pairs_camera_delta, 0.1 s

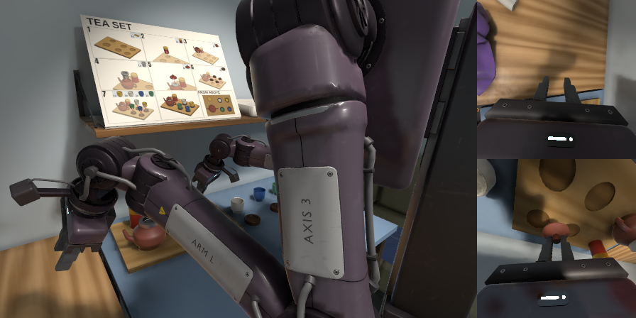R -140 125 909, -43 79 44, -40 27 -88, 16. L -304 165 455, -55 77 33, -48 -61 63, 30. Base. Camera 502, 5 -95 -31

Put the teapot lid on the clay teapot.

R: position x=-11 y=+6 z=-46 rotation rx=+0.0 ry=-4.4 rz=-1.0 grip=-6 | L: position x=+0 y=+0 z=+0 | base forward=+0 left=+0 turn_left=+0.0
